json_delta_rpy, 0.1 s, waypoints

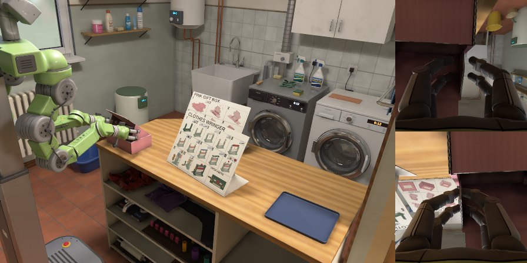R 528 -126 966, 92 0 -40, 0 100 2, 0, tips 18 -7 144, 18 5 144, -18 6 144, -18 -6 144. L 526 82 964, 92 2 -40, -2 100 -1, 27, tips 18 21 146, 18 -22 146, -18 -22 146, -18 22 146. Base. Camera -492 -1377 1739, 71 56 -43, 64 -77 4

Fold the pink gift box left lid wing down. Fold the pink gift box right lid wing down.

{"right": {"position": {"x": 0.0, "y": 0.3, "z": -1.4}, "rotation": {"roll": 0.0, "pitch": 0.4, "yaw": -0.1}, "thumb": {"thumb_x": 0.1, "thumb_y": 24.7, "thumb_z": -15.8}, "index": {"index_x": 0.0, "index_y": -34.8, "index_z": -26.8}, "middle": {"middle_x": 0.0, "middle_y": -36.9, "middle_z": -27.9}, "ring": {"ring_x": 0.0, "ring_y": 36.8, "ring_z": -27.9}}, "left": {"position": {"x": -61.6, "y": -1.8, "z": 28.3}, "grip": 0.25, "thumb": {"thumb_x": 0.0, "thumb_y": 3.0, "thumb_z": 0.0}, "index": {"index_x": 0.0, "index_y": -2.0, "index_z": 0.0}, "middle": {"middle_x": 0.0, "middle_y": -1.2, "middle_z": 0.0}, "ring": {"ring_x": 0.0, "ring_y": 2.0, "ring_z": 0.0}}, "base": {"forward": 0.1, "left": 0.4, "turn_left": 0.0}}
